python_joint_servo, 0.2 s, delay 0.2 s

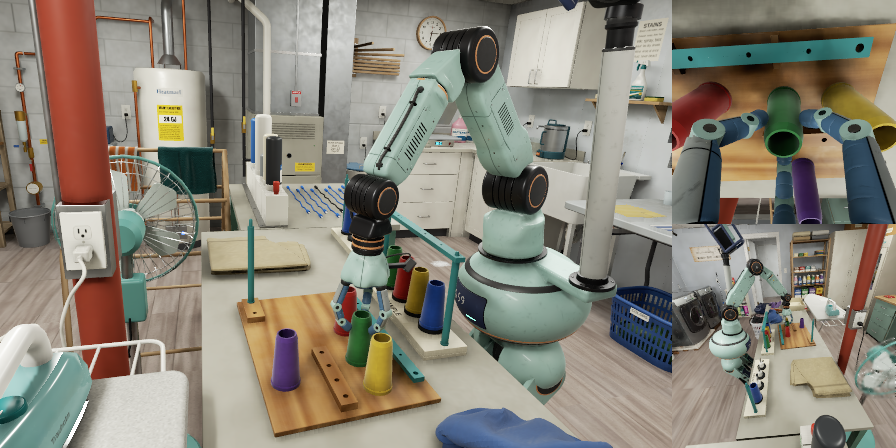R joints -24 28 108 -6 37 -33, 416 195 93, 0 0 -100, 48 88 -1, 39, tips 0 -27 146, 23 13 146, -24 14 147. Torso joints 270. Base. Camera 683 919 525, -26 -92 -29, -97 25 5
arm.servo_j([-0.424, 0.487, 1.879, -0.101, 0.654, -0.572])
arm.gripper.move(0.039)
arm.move_thumb(0.000, -0.027, 0.146)
arm.move_index(0.023, 0.013, 0.146)
arm.move_middle(-0.024, 0.014, 0.147)
torso.move(0.270)
base.move(0.000, 0.000, 0.000)

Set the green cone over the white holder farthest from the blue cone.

arm.servo_j([-0.410, 0.371, 1.867, -0.084, 0.779, -0.605])
arm.gripper.move(0.021)
arm.move_thumb(0.000, -0.019, 0.143)
arm.move_index(0.013, 0.008, 0.142)
arm.move_middle(-0.013, 0.008, 0.142)
